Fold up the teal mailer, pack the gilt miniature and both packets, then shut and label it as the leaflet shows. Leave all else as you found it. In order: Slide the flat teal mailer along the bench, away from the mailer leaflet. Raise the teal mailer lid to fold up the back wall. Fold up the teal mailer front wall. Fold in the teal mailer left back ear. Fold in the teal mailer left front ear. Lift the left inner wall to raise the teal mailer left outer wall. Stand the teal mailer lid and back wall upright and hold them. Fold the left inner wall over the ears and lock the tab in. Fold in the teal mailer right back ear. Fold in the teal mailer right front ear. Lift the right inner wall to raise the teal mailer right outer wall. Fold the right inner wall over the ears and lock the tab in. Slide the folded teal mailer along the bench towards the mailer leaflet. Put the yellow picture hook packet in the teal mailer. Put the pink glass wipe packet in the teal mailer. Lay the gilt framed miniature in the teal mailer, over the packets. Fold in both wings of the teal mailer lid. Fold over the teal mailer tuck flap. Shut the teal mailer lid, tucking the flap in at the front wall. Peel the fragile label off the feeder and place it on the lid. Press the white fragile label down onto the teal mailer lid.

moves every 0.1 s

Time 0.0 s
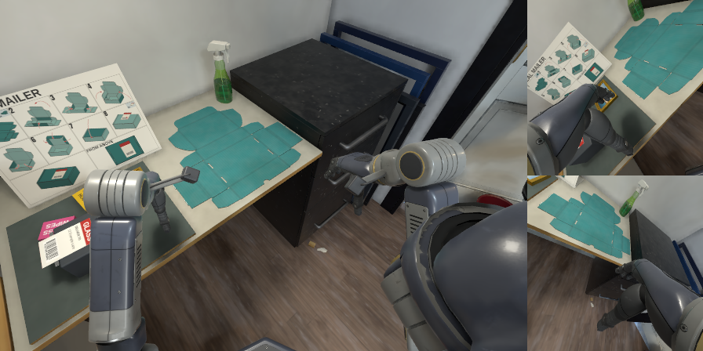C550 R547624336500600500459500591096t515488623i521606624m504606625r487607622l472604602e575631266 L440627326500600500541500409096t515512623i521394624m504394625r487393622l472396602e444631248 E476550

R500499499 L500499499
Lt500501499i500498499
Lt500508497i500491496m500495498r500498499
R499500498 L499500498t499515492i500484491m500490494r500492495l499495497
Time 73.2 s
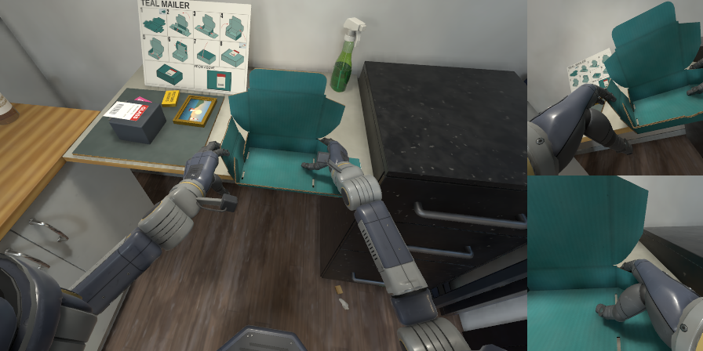C552 R537642374451572549545473585063t528510624i521589625m504587625r488584622l473587610e573632253 L475626346529581551508551414095t515511623i520406627m505395625r487395622l472397603e406623247 E508552

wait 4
Li500499500m500501500
Lm500501501
hold
L501499498i500499500
L499495495
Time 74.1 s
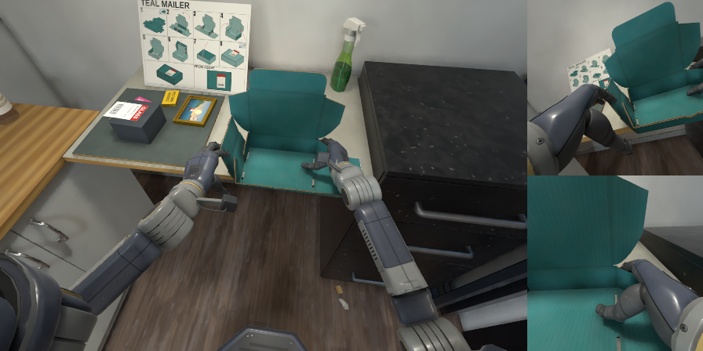C552 R537642374451572549545473585063t528510624i521589625m504587625r488584622l473587610e573632253 L475626346529581551508551414095t515511623i520407627m504396626r487395622l472397603e406623247 E508552

L498491491i501498500m500501500
L497490489
L497490489i500495499e487489501
L497489490i500492498e483485505
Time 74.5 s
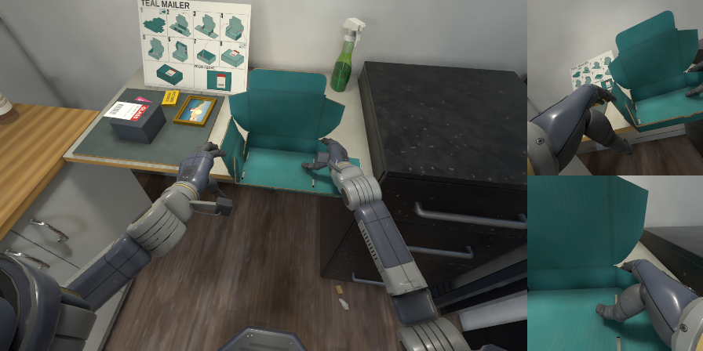C552 R537642374451572549545472585063t528510624i521589625m504587625r488584622l473587610e573632253 L474622341529581551508551414096t515511623i521403627m504397626r487395622l472397603e402620246 E508552

L498489490i500492498m500499500e487488503
L497490490i500494498m500499499e492493498
L497490490e494495496
L499494493e497497498
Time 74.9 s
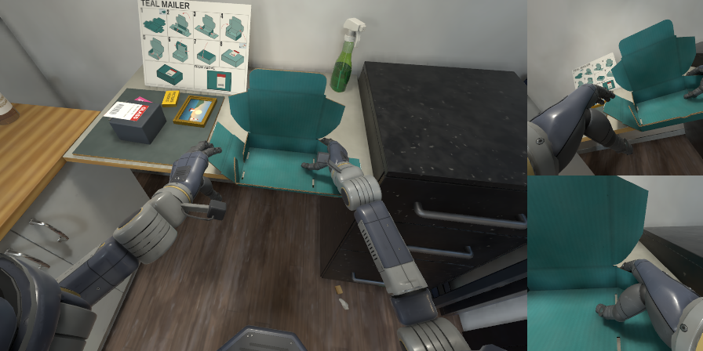C552 R537643374451572549545473585063t528510624i521589625m504587625r488584622l473587610e573632253 L472618337529581551508551414096t515511623i521396625m504396625r487395622l472397603e398616246 E508552

Le499499500
hold
hold
L489502508496501500500t500504499i500495498m500495499r500494498l500496498
R502509500 L477504516492501498500t500513494i500488493m500487494r500486492l500491493
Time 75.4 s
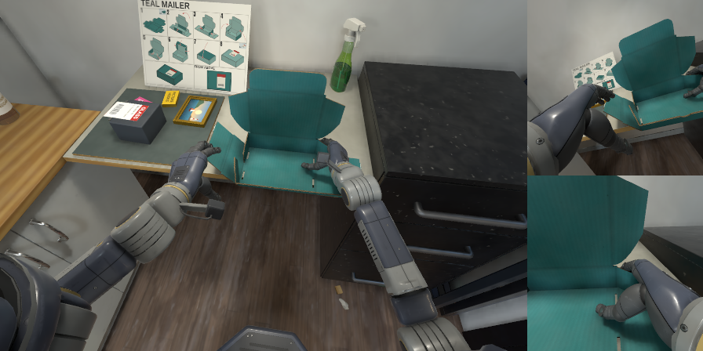C552 R537643374450572549545472585063t528510624i521589625m504587625r488584622l473587610e573632253 L470618339530582549507549413096t515512623i521395624m504395625r487394622l472397603e396614247 E508552

L473504520491500497500t501514493m500488494l500487490
R502509500 L474504520491500497500t501511494i500490494m500490494r500490494
R502509500 L476506520490500497500t499505497
R502509501 L479509520490500497500t498501498i500497498
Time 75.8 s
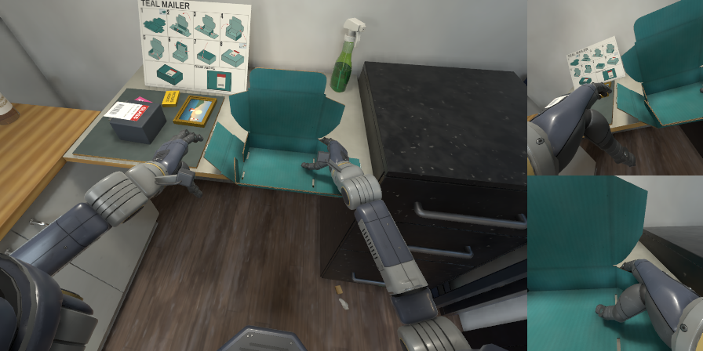C552 R537642375450572549545473585064t528508624i521588625m504587625r488583622l473587610e573632254 L459621347534587536509535407096t515525616i521382617m504381618r487380614l473386595e387602252 E508552

L487516519491500497500t499500499
R502509501 L497522518492500498500t501500499l499498498
L504526518494500498500e503500520
L507526515495500499500e505503519
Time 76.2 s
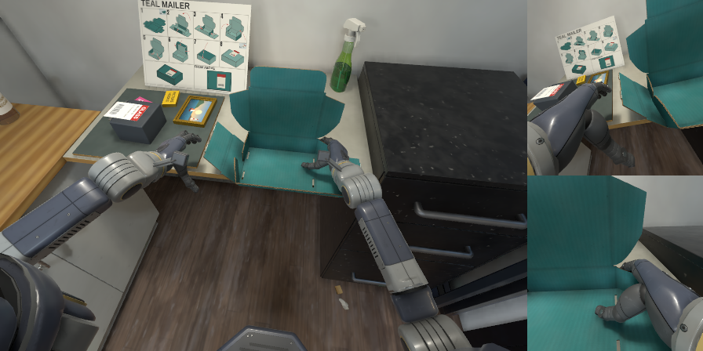C552 R537642375450572549545473585066t528507624i521588625m504587625r488583622l473587610e574632255 L456628354537589526510524403096t515525615i521381616m504380617r487380614l472386595e385597260 E508552

L505516508497500499500e505504511
L502505502e502502503
L500500500500500500500e501501500
hold
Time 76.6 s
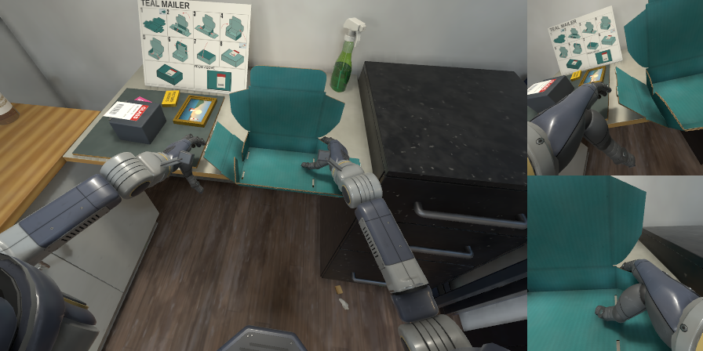C552 R537642375450572549545473585066t528507624i521588625m504587625r488583622l473587610e574632255 L457634357538590522510520402096t516525615i521381616m504380617r487380614l472386595e386598262 E508552

hold
L512502497501499501500t500501499i500499499m500499499r500499499l499497497
L523504495503497501500t499503498i500497498m500498498r500498498
L527501495507496501500m500498498
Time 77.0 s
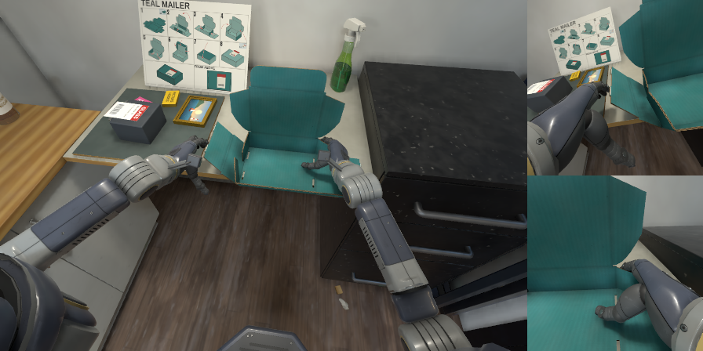C552 R537642375450572549545473585066t528507624i521588625m504587625r488583622l473587610e574632255 L462635356537589525512522403096t516526615i521380615m504380616r487379613l472386595e390604263 E508552

L525495497510495501500t500504498i500497498m500497498r501497497l499494495
L524490498513495502500m500497498e527531494
L524488497514496503500t501502499i500498499l499495495
L525488497513498502500
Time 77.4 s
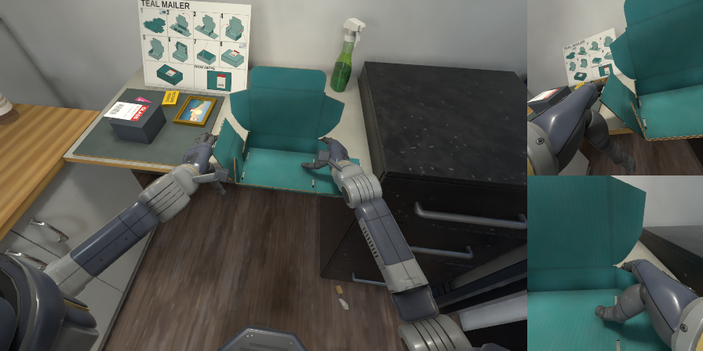C552 R537642375450572549545473585066t528506624i521588625m504587625r488583622l473587610e573632255 L472631356532584543517539410096t515530613i521377613m504376614r488376610l472382591e402618260 E508552

L526490498511500502500
L526492498509502502500i501500500
L526494497506504501500t500495502i501505503m500504503r500503503l500502502
L523498497502507502500t500497502i501504502m500501501r500504504
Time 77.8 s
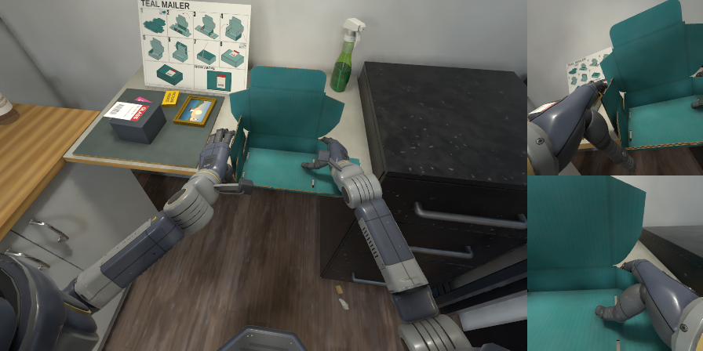C552 R537642375450572549545473585066t528507624i521588625m504587625r488583622l473587610e573632255 L483627356532579553514551415096t515530613i521377613m504377614r488376610l472382592e410624260 E508552

L519501498499509504500t500492505i500506503m500502501r500506505l500503503e495492519
L516502498496509506500t500485507i500509504m500503500e490487525
L513503498495509506500t501476509i500513506m500507502
L508502499496506504500t501478507i500513506m500507502l500501501
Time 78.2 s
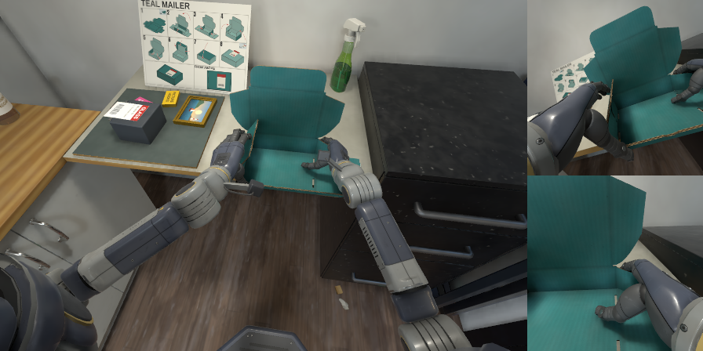C552 R537642375450572549545473585066t528506624i521588625m504587625r488583622l473587610e573632255 L490628355532583545499548412096t515515620i520383616m504381616r488382615l472385594e408620269 E508552

Lt501481504i501513505m500506502r499502501l500502502
Lt501487502i501511504m500504502r499503502l500503502
Lt500493501m500503502r500504502l500503503
Lt500499500i501506503m500502502r500504502l500503502
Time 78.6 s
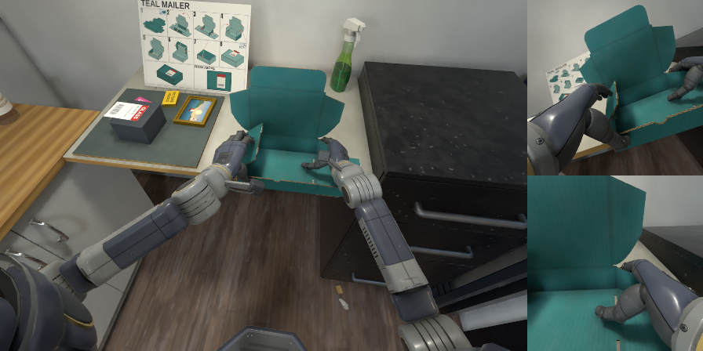C552 R537642375450572549545473585066t528507624i521588625m504587625r488583622l473587610e573632255 L490628354532584543497547412094t516498624i520391620m504388619r487385617l472388597e407619271 E508552

Lt500498500i501507503m500503502r500504503l500503503
Lt500502499i501505503m500502502r500504503l500504503
L501501500t499507499i501502502m500500502r500504502
Lt499511498i500501501r500504501l500503502
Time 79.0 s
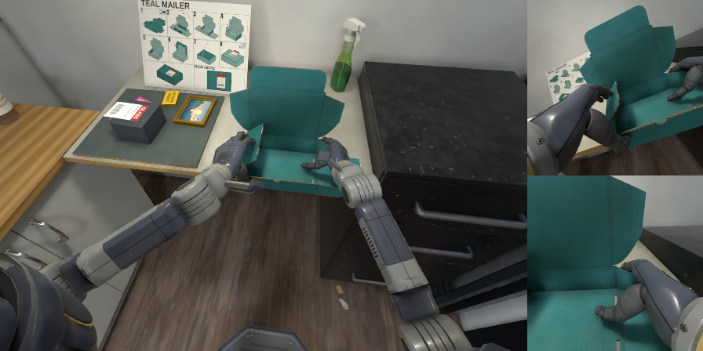C552 R537642375450572549545473585066t528507624i521588625m504587625r488583622l473587610e573632255 L490628354532584544497547412095t516500624i521392622m504390621r487390620l472393600e407619271 E508552

Lt500514497i500496498m500496499r500493496l500494495
Lt500517495i501494498m500497500r500494497l500495496
Lt500514495i501492496m500495498r500493496l500494495
Li501494497
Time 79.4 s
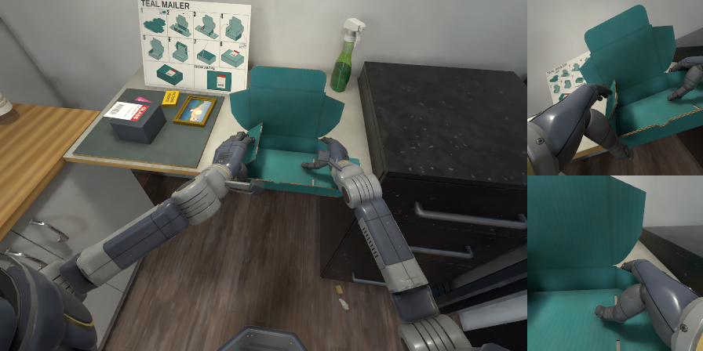C552 R537642375450572549545473585066t528507624i521588625m504587625r488583622l473587610e573632255 L490629354532584543497547412096t515519619i520385619m504385621r487385617l472388596e407619271 E508552

Li502496497
Li502498499
hold
Lm500501501r500501501l500500501
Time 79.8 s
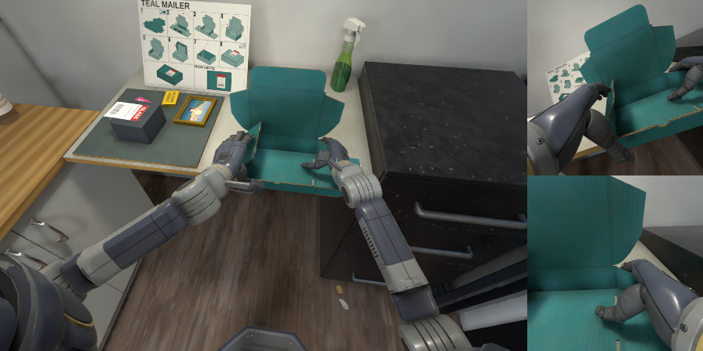C552 R537642375450572549545473585066t528507624i521588625m504587625r488583622l473587610e573632255 L490629354532584543497547412096t515522618i521381616m504383619r487383616l472387595e407619271 E508552

L501499500501500500500t500491505i501510506m500510506r500509506l500508506
L501499500503499500500t500488506i500514508m500513506r500512506l500510508
L501499499504499500500i500514508m500513504r500513504l501510507
L501499499504499501500t500491503i500516506m500505501r500506501l501508505
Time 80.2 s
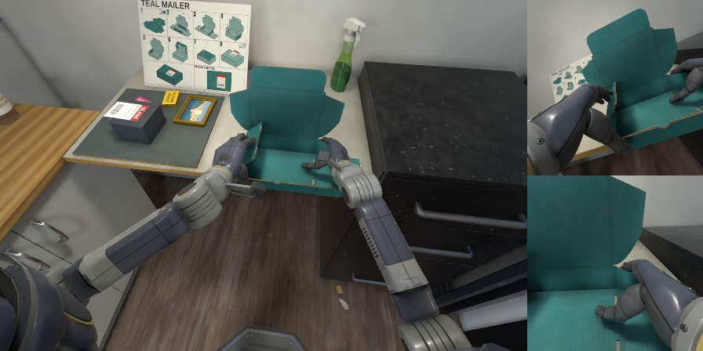C552 R537642375450572549545473585066t528507624i521588625m504587625r488583622l473587610e573632255 L490628355531582548499551414096t515511623i520389622m504397625r487396622l472397603e408621269 E508552

L501499500503498501500t500497501i501509504m500505500r500505500l500502501
L501499500503498500500i501506502m500504500r500504500l500503502
L501500500504499500500i501504500r500503500
L501499500504499500500
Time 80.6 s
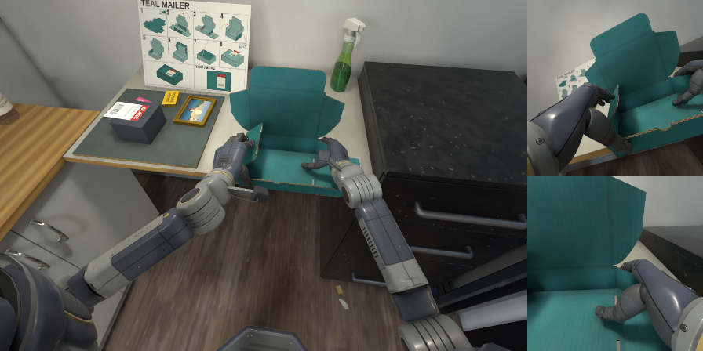C552 R537642375450572549545473585066t528507624i521588625m504587625r488583622l473587610e573632255 L490627355530580553501555416095t515509624i520399626m504401625r487400622l472401605e411623266 E508552

L501499500503499500500t500496501i501502500
Lt500497501
Li501499499
Lt501492502i501498499m500502500r500504500l500502501
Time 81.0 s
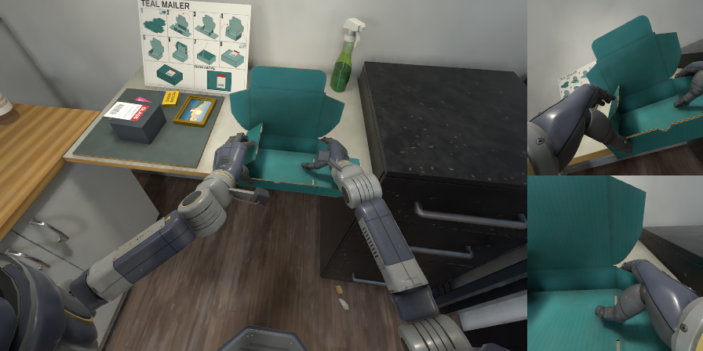C552 R537642375450572549545473585066t528507624i521588625m504587625r488583622l473587610e573632255 L490627355530578555502557418093t514509624i520402626m504401625r487400622l472401605e412624265 E508552

Lt501490502
L501500501i501499500m500502500r500503500
L501500503
L501500505m500501500l500501500
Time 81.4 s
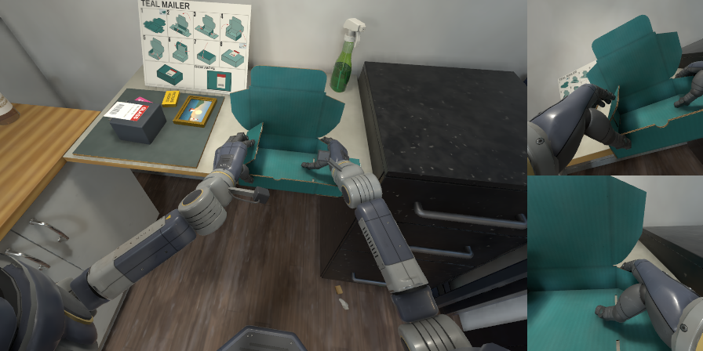C552 R537642375450572549545473585066t528507624i521588625m504587625r488583622l473587610e573632255 L491627356529578555501557418086t515503625i520400626m504403625r488404621l472403606e412624265 E508552

L502500506i501501500m500501500r500501500
R501509500 L502501505498501501500l500501500
L503501504495503503500m500501500
L504502504493504504500t502495500i500502500m500501500r500501500l500501501
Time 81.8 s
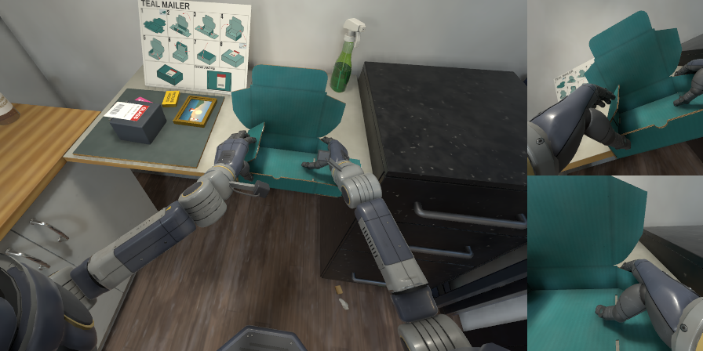C552 R537643376450572549545473585065t528508624i521589625m504587625r488583622l473587610e573632255 L491627358529581550498553415086t514503625i520401626m504404625r488405621l472404606e411622270 E508552

L505502504492505505500t501494500i500501500
L504501503494504504500m500501500r500501500
Lt501496500i501501500m500502500r500502500l500502501
L501500500499500500500t501498500i501501500
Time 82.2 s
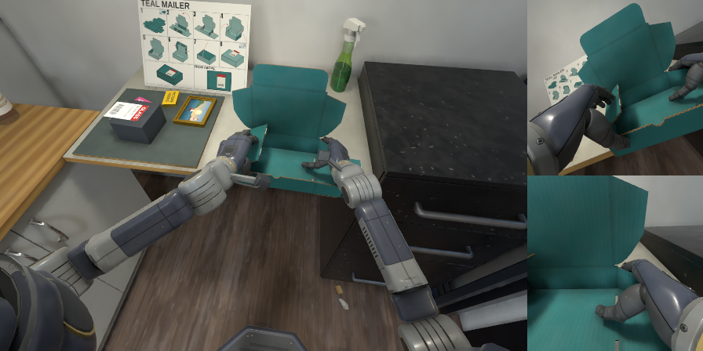C552 R537643375450572549545473585065t528508624i521589625m504587625r488583622l473587610e573632255 L492628358527586544492547412083t514501624i520401626m504406625r488406621l472406607e409617276 E508552

Lt501499500i501500500m500501500r500502500
Lt501500500
L501501500499502501500
L501502502498508503500i501500500m500499500e486483511
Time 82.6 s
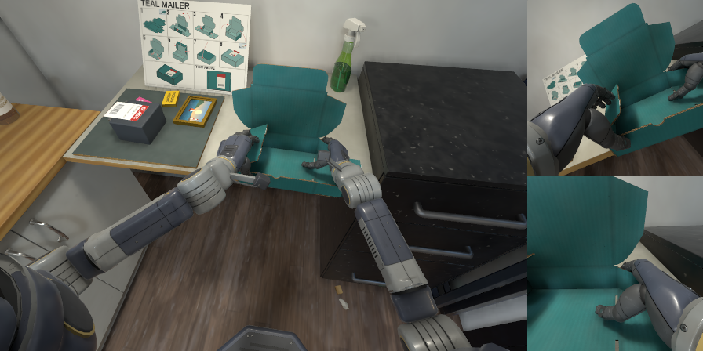C552 R537643375450571549545473585065t528508624i521589625m504587625r488583622l473587610e573632255 L492628358528586542490546412084t515502624i520400625m504406625r488408621l472406608e408617277 E508552

L500503504497514505500t501499500i501502500m500501500r500501500l500501500
L499504504495515506500
L499504503494515508500i501501500r500501500
L500505502494515509500
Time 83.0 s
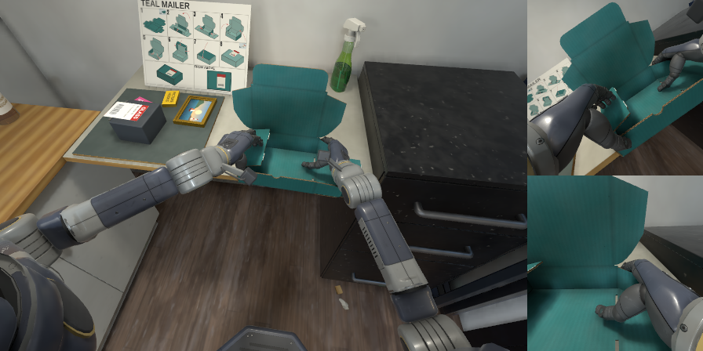C552 R537642375450571549545473585065t528508624i521589625m504587625r488583622l473587610e573632255 L492629359526592530465538414084t516502624i521402625m504406625r488409621l472407608e399602285 E508552

L500504502494513508500
L500502501496507505500
Lt499499500
hold
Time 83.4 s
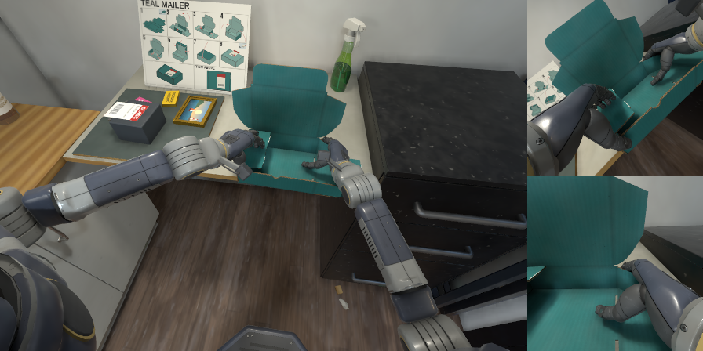C552 R537642375450571549545473585065t528508624i521589625m504587625r488583622l473587610e573632255 L491630359523594524456532416084t516503624i521402625m504406625r488409621l472407608e397591291 E508552

hold
L500497501491503506500
L500493503483506512500
L500490504481508514500t499498500i500501500r500501500l500499500
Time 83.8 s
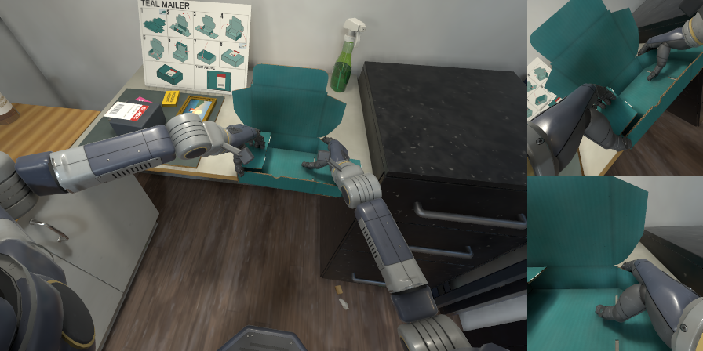C552 R537642376450572549545473585065t528508624i521589625m504587625r488583622l473587610e573632255 L491628360516598511450518415084t516503624i521402625m504406625r488409621l472407608e398579299 E508552

L499491504483510513500l500501501
L499491504485513512500t499502500i500499500m500495500r500492500l500494497
L498493503488516511500t500504500m499494500
L498495503491519509500i500499500m499493500e516491512
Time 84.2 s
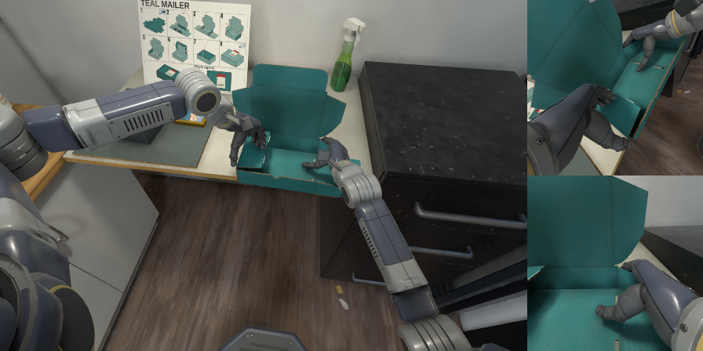C552 R537642375450572549545473585065t528508624i521589625m504587625r488583622l473587610e573632254 L489624361495599487431487428088t515504624i521401625m504403625r488402622l473405607e406565308 E508552

L497497504495522507500e513497509
L496499505500523502500e507509504
Re502500500 L496502504503523497500m501497500e499517498
L495504504504523494500m501497501e497520496
